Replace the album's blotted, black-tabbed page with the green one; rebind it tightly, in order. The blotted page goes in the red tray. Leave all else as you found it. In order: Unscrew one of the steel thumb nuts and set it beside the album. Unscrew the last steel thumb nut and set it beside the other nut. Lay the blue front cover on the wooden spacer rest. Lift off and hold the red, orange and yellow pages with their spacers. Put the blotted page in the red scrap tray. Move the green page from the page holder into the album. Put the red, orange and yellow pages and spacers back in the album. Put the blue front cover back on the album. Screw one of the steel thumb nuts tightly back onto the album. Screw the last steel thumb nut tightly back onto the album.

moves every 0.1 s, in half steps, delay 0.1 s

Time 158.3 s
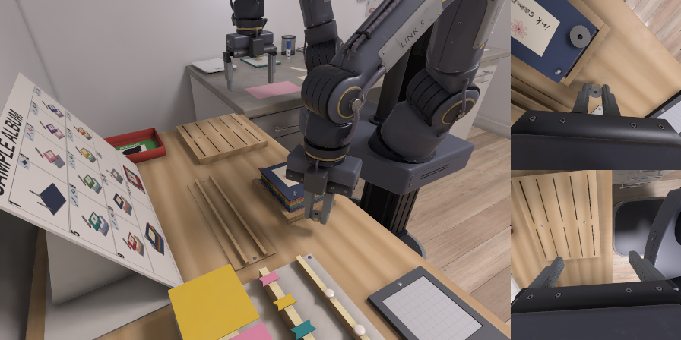C534 R494564445500600500588500548110e531479509 L524594350500600500592500460019e578485377

L498458508500402500500
L492464516500400500500
L488468522500400500500
L484478528500400500500
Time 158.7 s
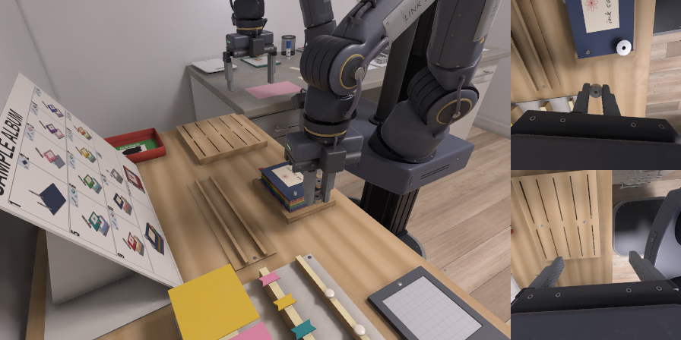C534 R494564445500600500588500548110e531479509 L523585351500600500594500533019e580482383

L482486532500400500500
L482494534500402500500
L482498534500402500500
L484498528500398500500
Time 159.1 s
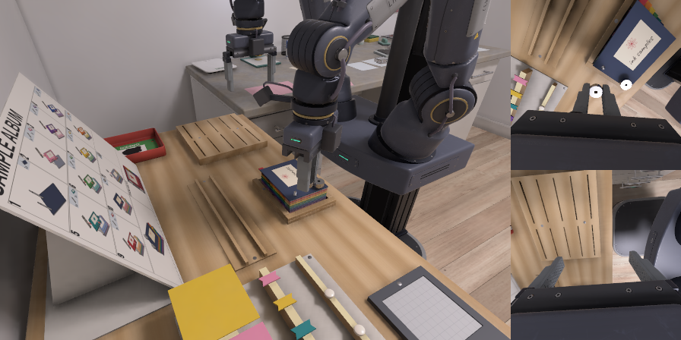C534 R494564445500600500588500548110e531479509 L519582358500600500547500588019e577481390

L488498520500404500500
L492498514500420502500
L496500510500442500500e482500530
L500500506500468500500e484502524
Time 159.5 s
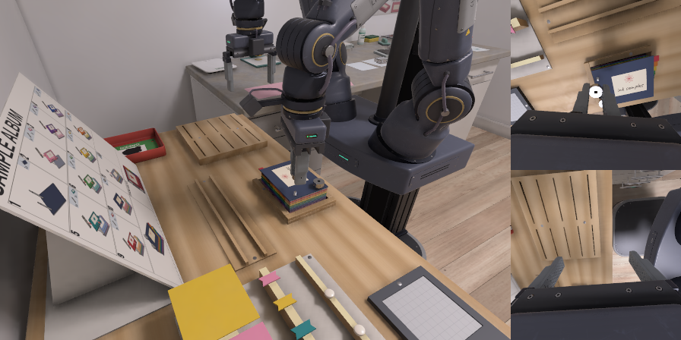C534 R494564445500600500588500548110e531479509 L516581362500600500480500598019e573481397

hold
L502498500
L502498500500500500500
L502500500
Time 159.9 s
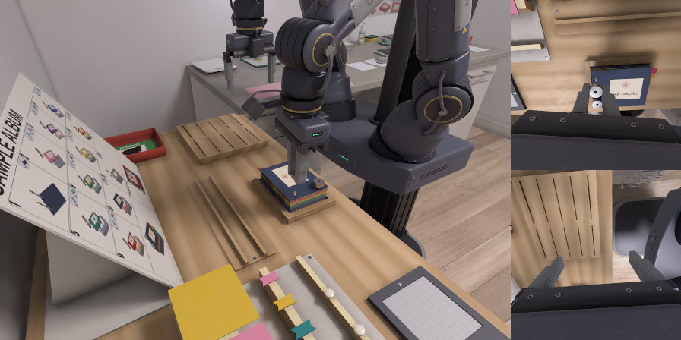C534 R494564445500600500588500548110e531479509 L516582363500600500467500594019e571481400

L500510500
L498520500e480506506
L500522500e476508510
L500522500e478508510
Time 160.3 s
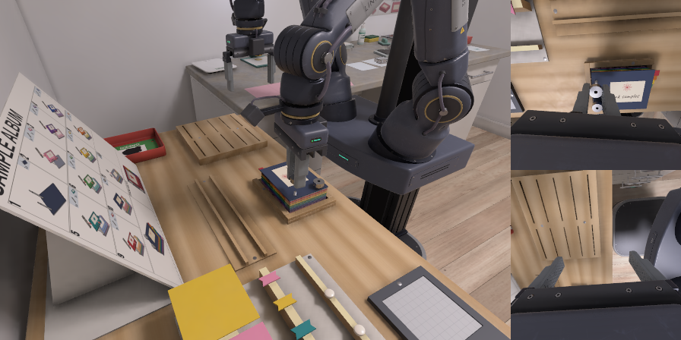C534 R494564445500600500588500548110e531479509 L516585363501600500466500594019e569482401

L500522502e478508510
L502518502e480508508
L502514500e484506510
L502512500e486506508
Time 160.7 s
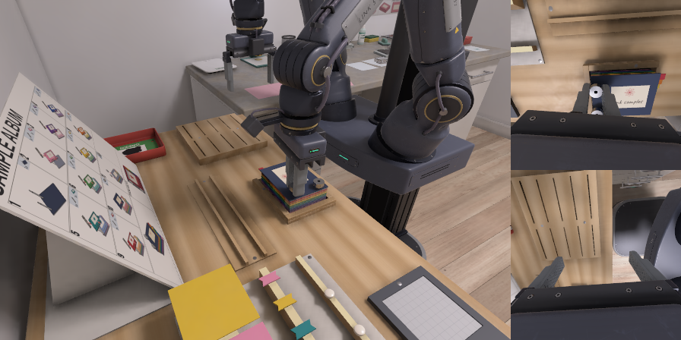C534 R494564445500600500588500548110e531479509 L516589363501600500466500594019e564484403

Le490504504
hold
L500500500
hold
L500500500500508500500
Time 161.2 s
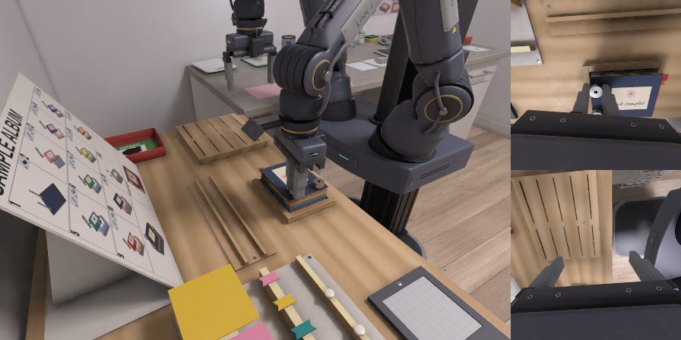C534 R494564445500600500588500548110e531479509 L516590363501600500466500594019e563484404

L500500500500546502500
L500500500500588502500
L500500500500608500500
L500500500500614500500
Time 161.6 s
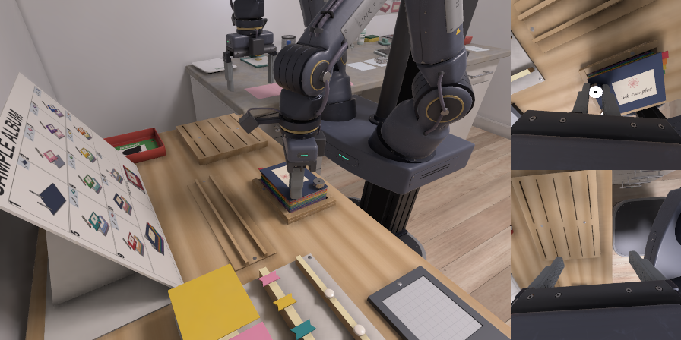C534 R494564445500600500588500548110e531479509 L516590363501600500509500600019e565484400

L500500500500614502500
L500500500500614502500
L500500500500616500500
L500500500500614500500
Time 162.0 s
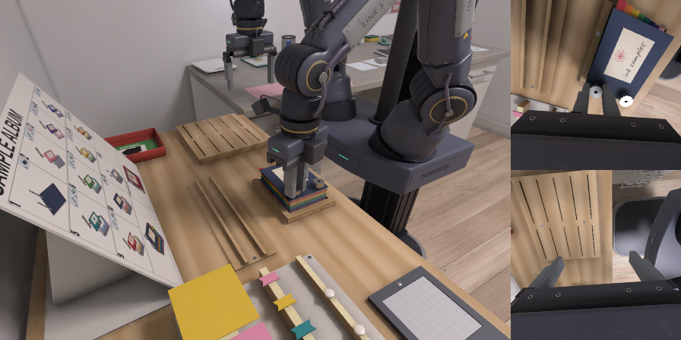C534 R494564445500600500588500548110e531479509 L516590363500600499580500560019e570483393

L500500500500614502500
L500500500500614502500
L500500500500614500500
L500500500500612500500
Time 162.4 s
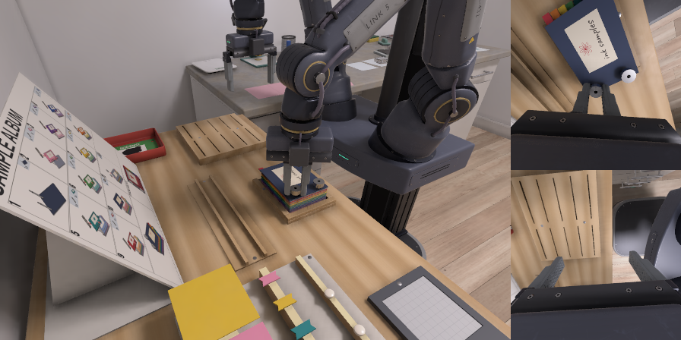C534 R494564445500600500588500548110e531479509 L516590363500600500598500480019e573483386

L500500500500612500500
L500500500500612500500
L500500500500614500500
L500500500500616500500
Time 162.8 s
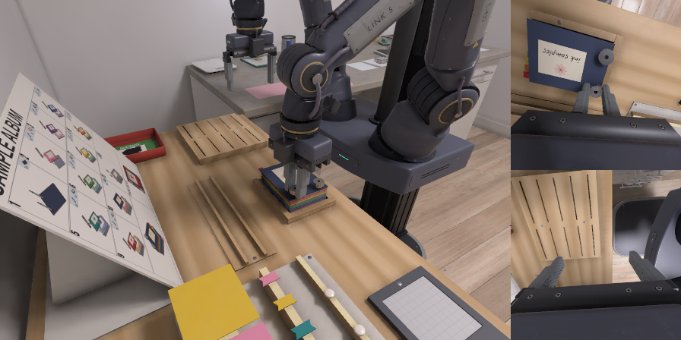C534 R494564445500600500588500548110e531479509 L516590363500600500551500414019e576484380

L500500500500614500500
L500500500500614500500
L500500500500612502500
L500500500500612502500
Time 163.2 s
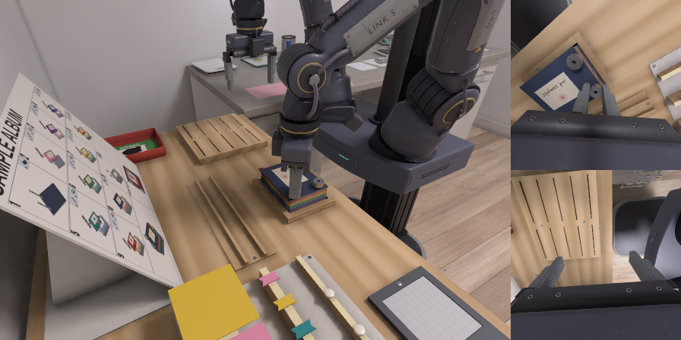C534 R494564445500600500588500548110e531479509 L516590363500600501471501404019e578486375

L500500500498614500500
L500500500498614500500
L500500500500616500500
L500500500500616500500
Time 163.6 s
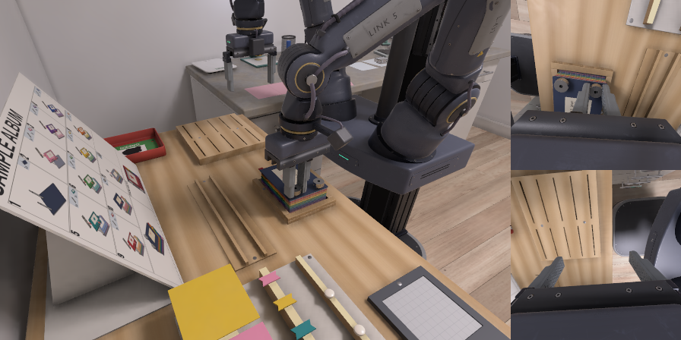C534 R494564445500600500588500548110e531479509 L516590363501600500409501458019e580488371

L500500500500612502500
L500500500500612502500
L500500500500614500500
L500500500500612500500
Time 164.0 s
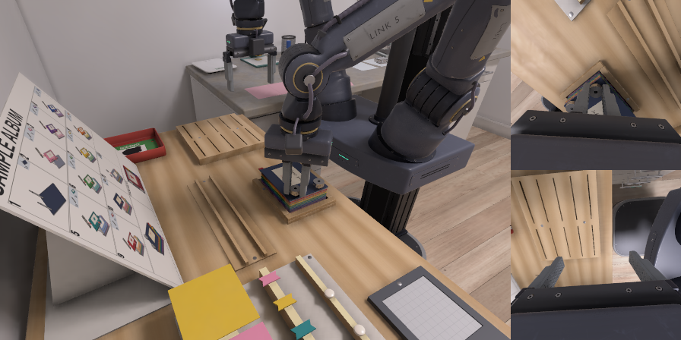C534 R494564445500600500588500548110e531479509 L516590363501600500409500540019e581490367

L500500500500610502500
L500500500500606502514
L500500500500566500500
L500500500500524500500
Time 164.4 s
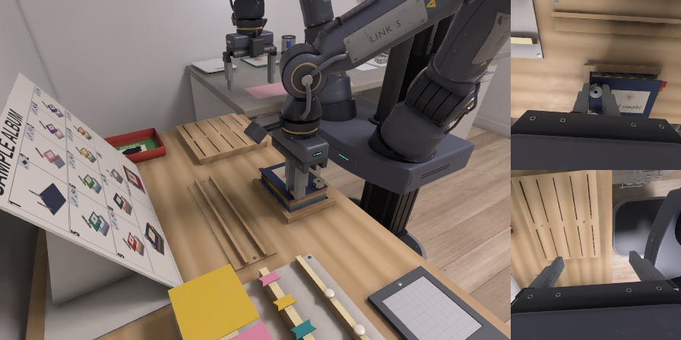C534 R494564445500600500588500548110e531479509 L516591363500600500462500593019e583492363

hold
hold
hold
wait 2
L502498502500454500500
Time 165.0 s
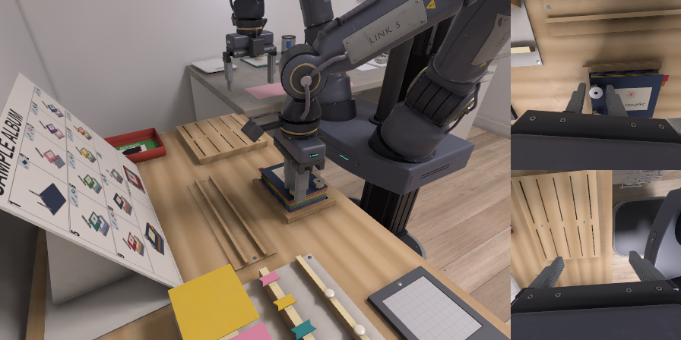C534 R494564445500600500588500548110e531479509 L515591363500600500466500594033e583492362

L502498502500408500500
L500498502500388500500
L500498500498386500500
L500498500498388500500
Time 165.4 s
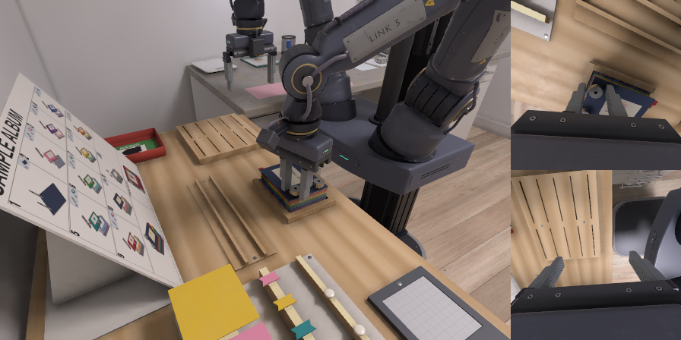C534 R494564445500600500588500548110e531479509 L516591363500600501422500563033e582491365

L502498502500390500500
L502498502500390500500
L502498502500388500500
L502498502500388500500
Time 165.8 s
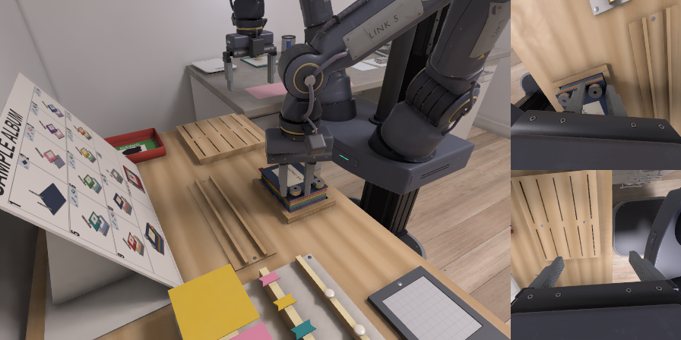C534 R494564445500600500588500548110e531479509 L515591363500600500401500485033e581489369

L502500500500388500500
L502500500500386500500
L500498500500388500500
L500498502500390500500
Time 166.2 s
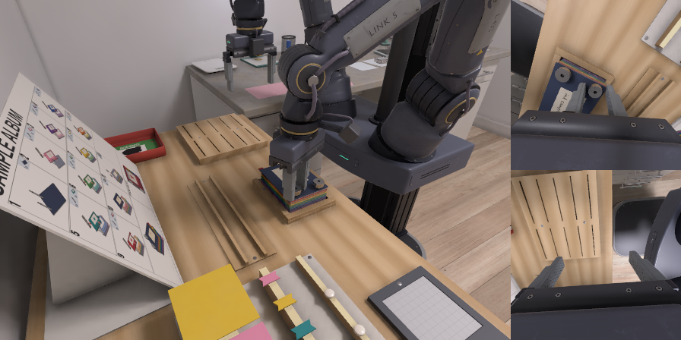C534 R494564445500600500588500548110e531479509 L516591363500600500446500416033e579487373

L502498502500388500500
L502498502500388500500
L502498500500388500500
L500500500500386500500
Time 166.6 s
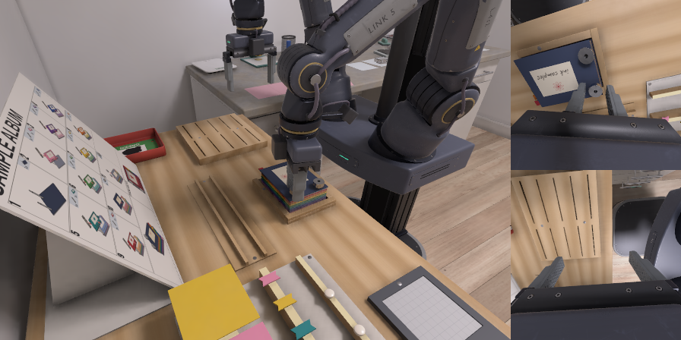C534 R494564445500600500588500548110e531479509 L516590363500600500525500403033e577485377

L500500500500388500500
L502498502500388500500
L502498502500388500500
L502498502500386500500
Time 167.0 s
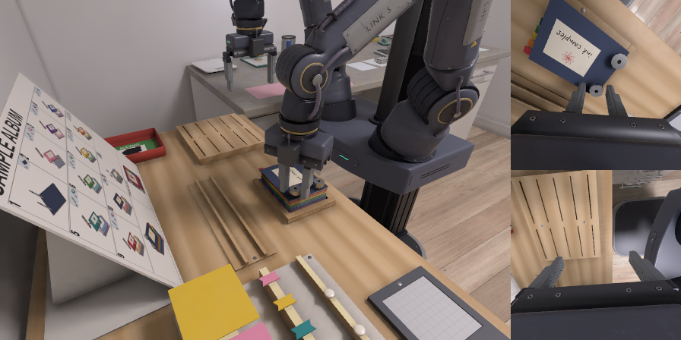C534 R494564445500600500588500548110e531479509 L515591363500600500589500454033e575484382

L502498500500390500500e482496534
L502498500500390500500
L500498502500386500500
L500498502500386500500
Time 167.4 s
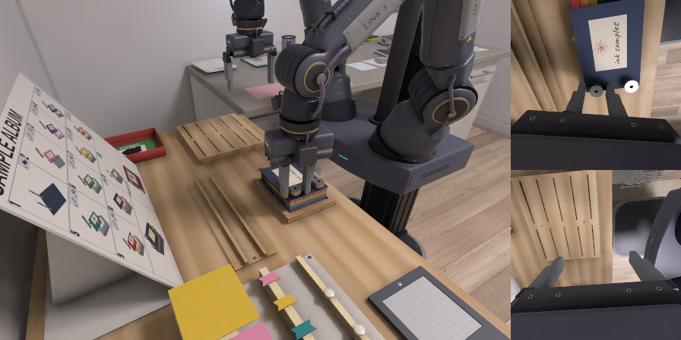C534 R494564445500600500588500548110e531479509 L516590363500600500594500535033e571483389

L502498500498390500500
L502498500498388500500
L502500502500388500500
L502500502500390500500
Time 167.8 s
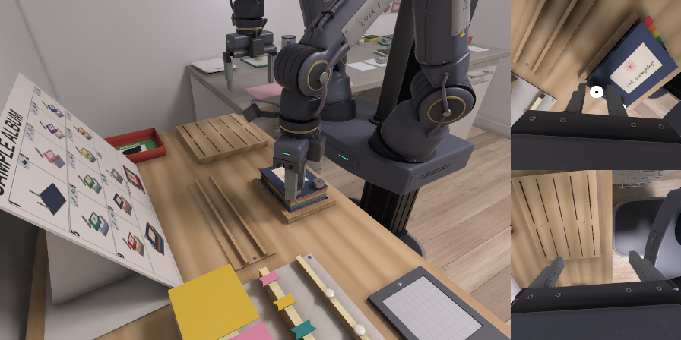C534 R494564445500600500588500548110e531479509 L515590363500600500536500593033e567483396

L502498500500396500500
L502498500500434500500
L502498500500474500500
hold
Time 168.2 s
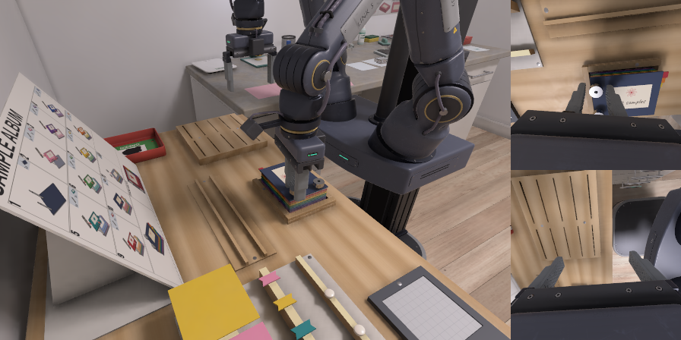C534 R494564445500600500588500548110e531479509 L516590363501600500468500595033e563484403

L500500500498502500477
hold
hold
L502498502
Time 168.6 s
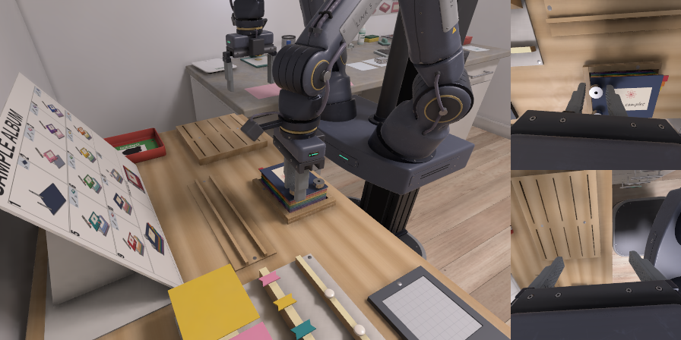C534 R494564445500600500588500548110e531479509 L515590363501600499466501594033e563484404

hold
hold
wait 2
L502498500502546500500
L502498500502592500500
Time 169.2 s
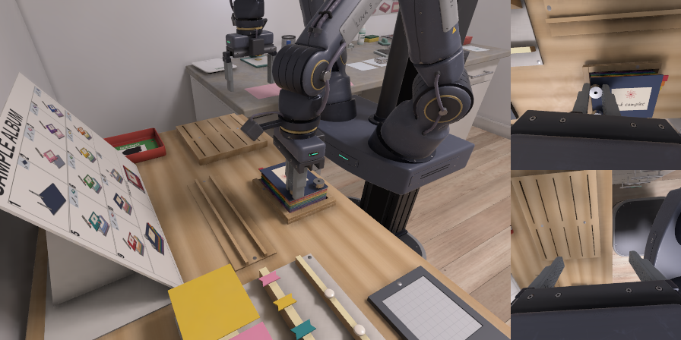C534 R494564445500600500588500548110e531479509 L515590363501600499467501594019e563484404

L502498500500612502500
L502498500500612502500
L502498500500612500500
L502498500500612500500
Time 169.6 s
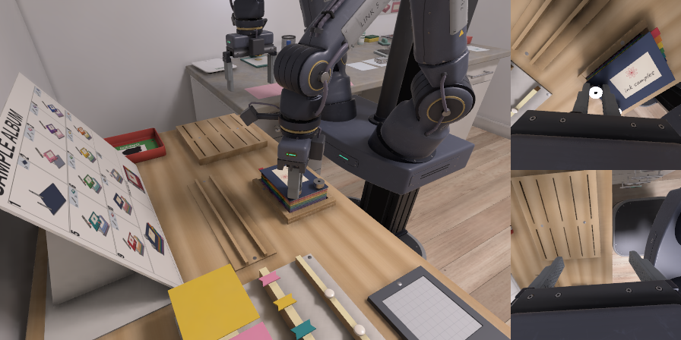C534 R494564445500600500588500548110e531479509 L516590363500600499540501592019e568483396

L500498500500614500500
L500498500500610500500
L500498500500612500500
L500498500500612500500
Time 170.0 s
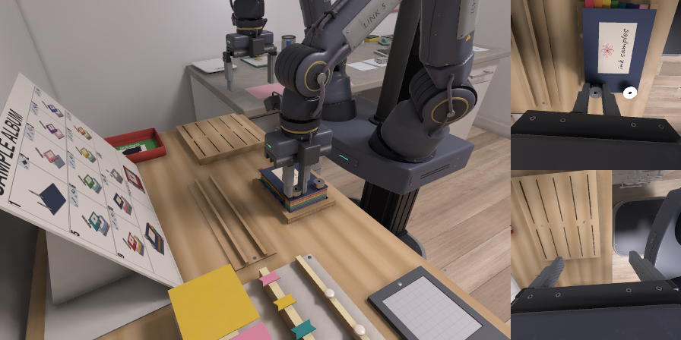C534 R494564445500600500588500548110e531479509 L516590363500600500595500531019e572483389

L500498500500612500500
L498498500500610500500
L498498500500610502500
L498498500500612502500
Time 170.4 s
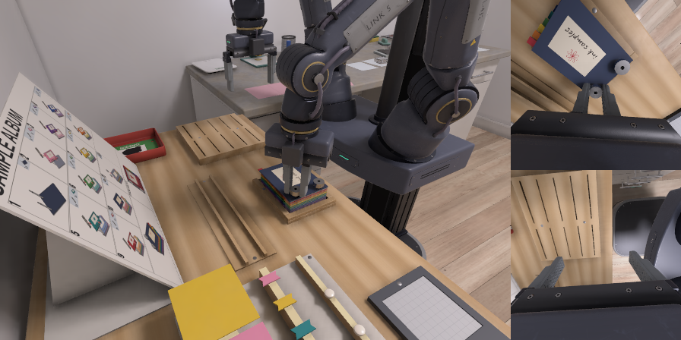C534 R494564445500600500588500548110e531479509 L516590363500600500587500450019e575484383

L498498500500610502500
L496498502500614502500
L496498502500612502500
L496500502500614502500
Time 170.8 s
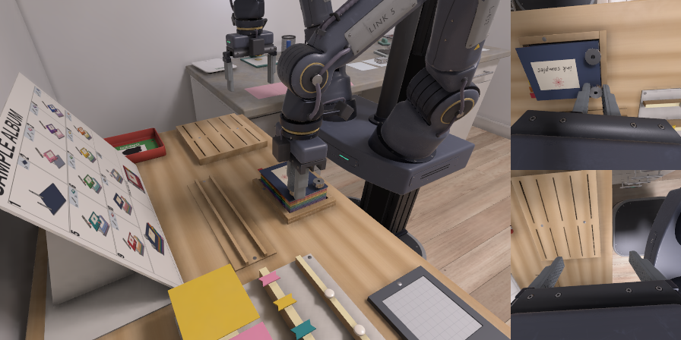C534 R494564445500600500588500548110e531479509 L516590363500600501522501403019e577485377

L496500502500612502500
L496500502500612502500
L498498504500614502500
L498498504500612502500
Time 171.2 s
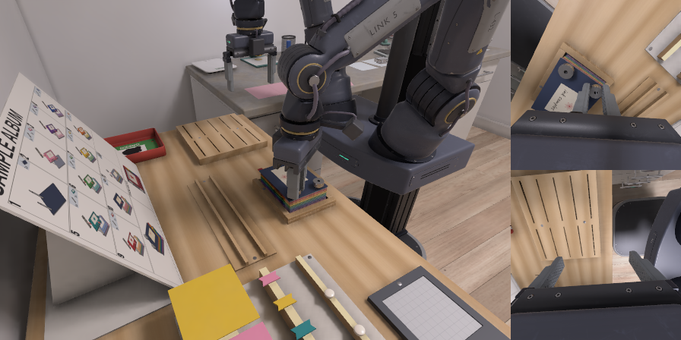C534 R494564445500600500588500548110e531479509 L516590363501600501442501419019e579487373

L498500504500612502500
L498500502500612502500
L498500502500610502500
L500498502500614500500
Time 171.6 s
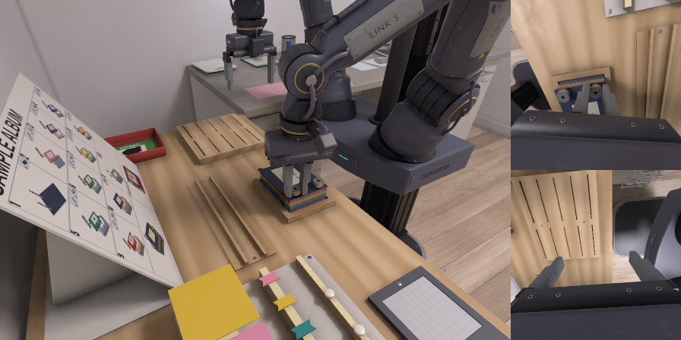C534 R494564445500600500588500548110e531479509 L516590363500600500401500488019e581489369

L500498502500614500500
L500500502500610500500
L502500502500612500500
L502498502500602502513
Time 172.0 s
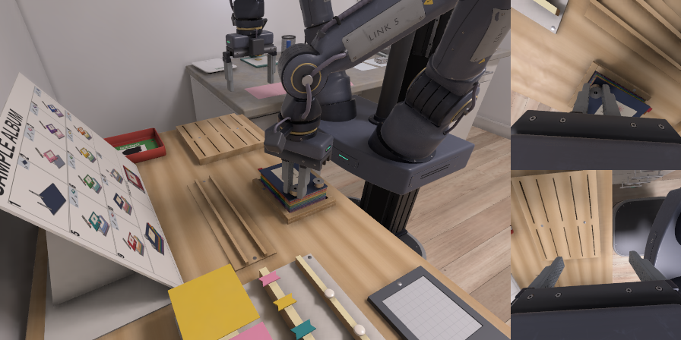C534 R494564445500600500588500548110e531479509 L515591363501600500426501567019e582491365

L502498502500566500500
L502498502500526500500
hold
hold
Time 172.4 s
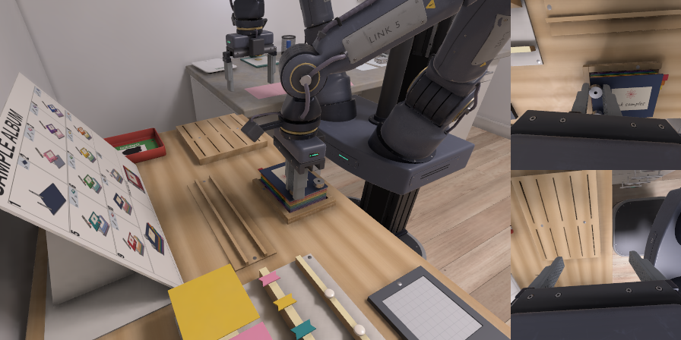C534 R494564445500600500588500548110e531479509 L516591363501600500467500594029e583492362

hold
hold
hold
L500500500500454500500
L500500500500406500500
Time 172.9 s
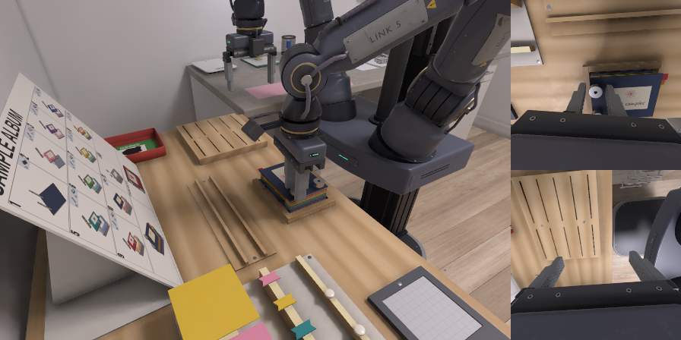C534 R494564445500600500588500548110e531479509 L516591363500600500463500593032e583492362

L500498502500388500500
L502496502500390500500
L502498502498388500500
L502498502500386500500
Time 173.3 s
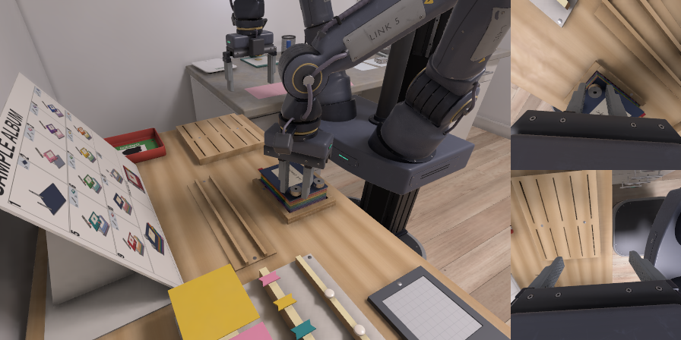C534 R494564445500600500588500548110e531479509 L516590363500600501407500537032e582490366

L502498502500386500500
L502498500500388500500
L500500500500386500500
L500500500500388500500
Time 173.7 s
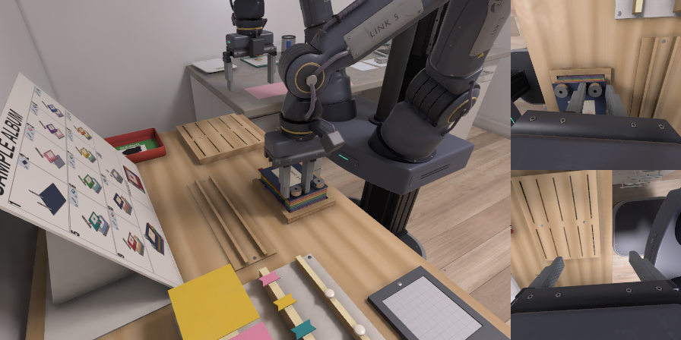C534 R494564445500600500588500548110e531479509 L516590363500600500411500455032e580488370

L502498502500390500500
L502498502500390500500
L502498500500388500500
L502500502500388500500
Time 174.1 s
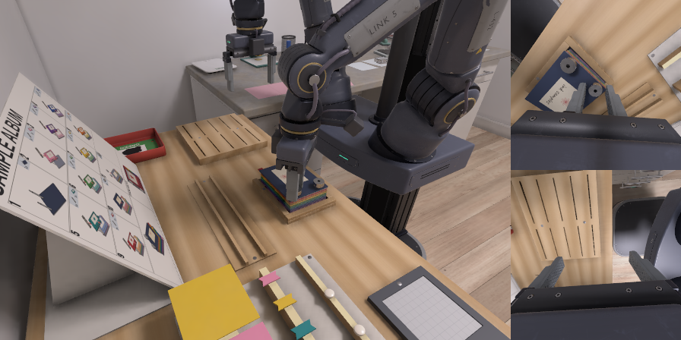C534 R494564445500600500588500548110e531479509 L515591363500600500474500403032e579486374

L502500502500388500500
L500498500500388500500
L500498500500390500500
L502498502500386500500
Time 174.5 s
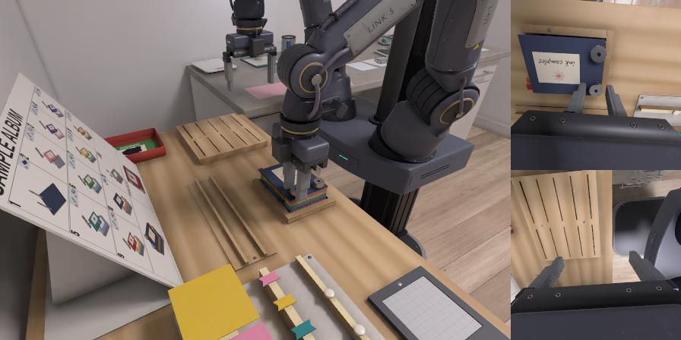C534 R494564445500600500588500548110e531479509 L515590363500600500554500416032e577485378

L502498502500388500500
L502498500500390500500
L500500500500388500500
L500500502500386500500
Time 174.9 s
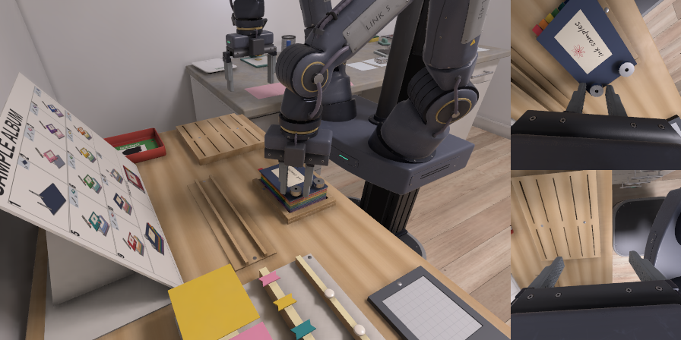C534 R494564445500600500588500548110e531479509 L516590363500600500599500484032e574484383

L502498502500388500500
L502498500500390502500e482496536
L502498500500386500500
L502500502500390500500
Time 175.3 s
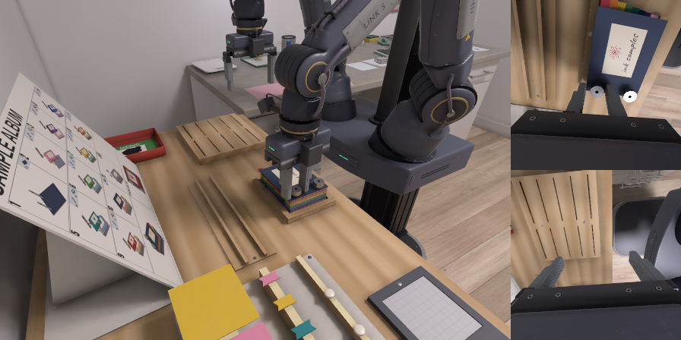C534 R494564445500600500588500548110e531479509 L516591363500600500578500562032e571483390

L502498502500388500500
L502498500500388500500
L500498500498390500500
L500500502498396500500
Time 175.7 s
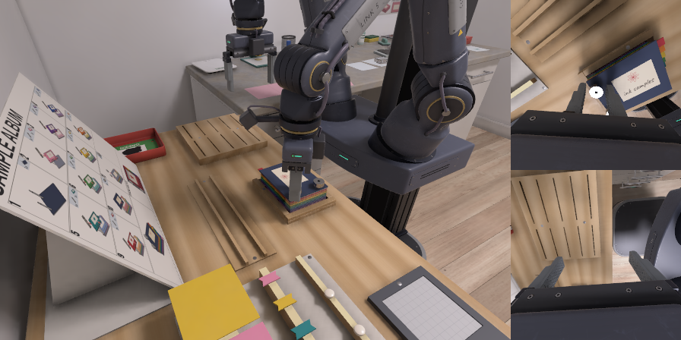C534 R494564445500600500588500548110e531479509 L516590363500600500505500600032e566483398

L502500502500434500500
hold
hold
L502498500500500500478
